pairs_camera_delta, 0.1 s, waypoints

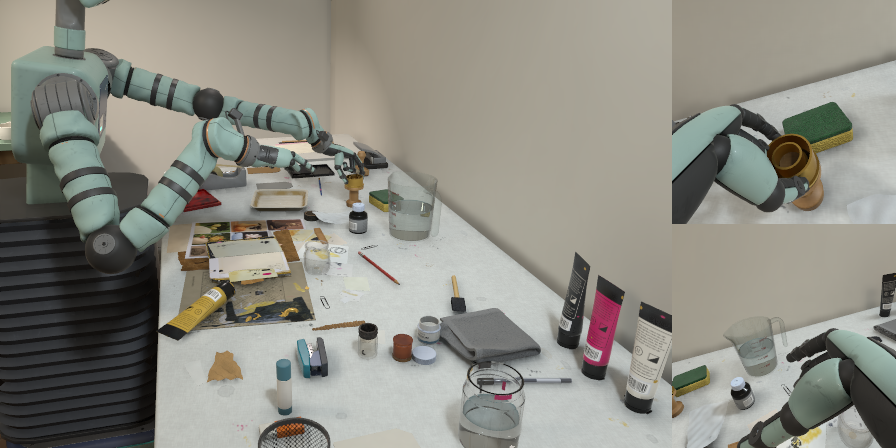R -98 -125 1296, 28 25 93, 94 13 -31, 59, tips 13 -9 104, 13 89 104, 6 36 62. L 43 -124 1631, 26 96 4, -80 24 -55, 22, tips 13 -21 103, 13 -75 102, 5 -38 53. Base. Camera 575, 0 -93 -37

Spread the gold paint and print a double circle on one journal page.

R: position x=+1 y=+0 z=+0 grip=-1 thumb thumb_x=+0 thumb_y=+0 thumb_z=+0 index index_x=+0 index_y=+0 index_z=+0 middle middle_x=+0 middle_y=+1 middle_z=-1 | L: position x=+0 y=+5 z=+3 rotation rx=+0.2 ry=-0.1 rz=+0.5 grip=-14 thumb thumb_x=+2 thumb_y=-39 thumb_z=-20 index index_x=+8 index_y=+61 index_z=-30 middle middle_x=+0 middle_y=+0 middle_z=+1 | base forward=+0 left=+1 turn_left=+0.0
